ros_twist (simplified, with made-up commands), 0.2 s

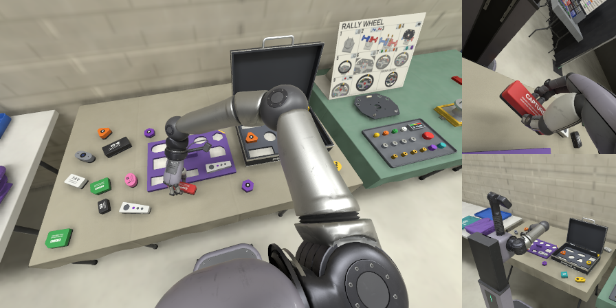R 381 86 111, -2 2 -100, -86 50 3, 23, tips 12 21 104, 20 57 105, 6 57 105, -8 35 48. Base. Head -14 57. Camera 119 -18 665, 52 -13 -84, -25 -97 0

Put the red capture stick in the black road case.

twist: {linear: {x: 0.123, y: -0.156, z: 0.000}, angular: {x: 0.04, y: 0.03, z: -1.23}}
gripper: {position: 0.008}
thumb: {thumb_x: 0.000, thumb_y: 0.000, thumb_z: 0.000}
index: {index_x: 0.000, index_y: 0.000, index_z: 0.000}
middle: {middle_x: 0.000, middle_y: 0.000, middle_z: 0.000}
ring: {ring_x: 0.000, ring_y: 0.000, ring_z: 0.000}
cmd_vel: {linear: {x: 0.000, y: 0.000}, angular: {z: 0.00}}
head: {pan: 0.00, tilt: 0.00}
